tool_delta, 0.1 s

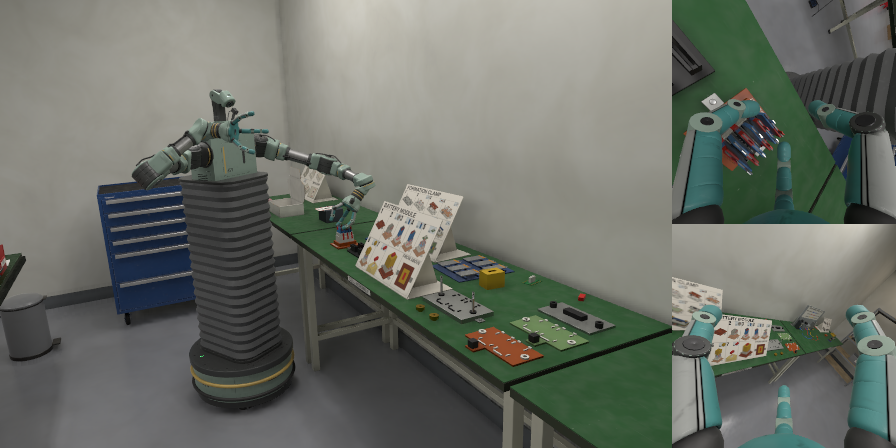R -314 117 1997, 95 7 -30, -30 -3 -95, 142, tips 0 -82 147, 71 41 147, -71 41 147. L -23 589 2372, -61 74 -28, -68 -67 -28, 63, tips 0 40 146, 34 -20 147, -34 -20 146. Base. Camera 1504, -1 24 97, 100 6 0

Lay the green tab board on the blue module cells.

R500500500500500500500 L497518471504499508499t500501501i500500499m500500500 B500500500
